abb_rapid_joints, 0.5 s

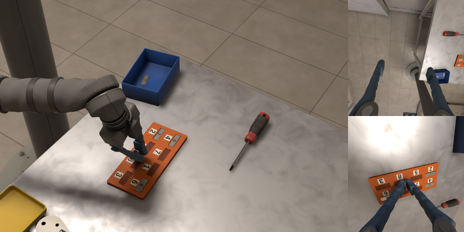R joints 59 13 -55 65 96 -104 -129, 640 -36 837, 3 29 -96, -37 89 26, 2. L joints 127 -4 123 79 21 88 110, 540 501 1102, 0 0 -100, 21 -98 0, 124. Camera 1371 -518 1886, -53 44 -73, 65 76 -2
T_ROB_R: MoveAbsJ [59.4,13.1,-55.4,64.7,96.1,-104.5,-128.9], vmax, fine, tool0;
T_ROB_R: g_MoveTo 1.6;
T_ROB_L: MoveAbsJ [126.8,-4.3,123.1,79.0,20.6,87.9,109.6], vmax, fine, tool0;
T_ROB_L: g_MoveTo 124.0;

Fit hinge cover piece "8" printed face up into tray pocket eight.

T_ROB_R: MoveAbsJ [64.0,7.1,-56.3,50.6,102.0,-110.9,-129.8], vmax, fine, tool0;
T_ROB_R: g_MoveTo 16.6;
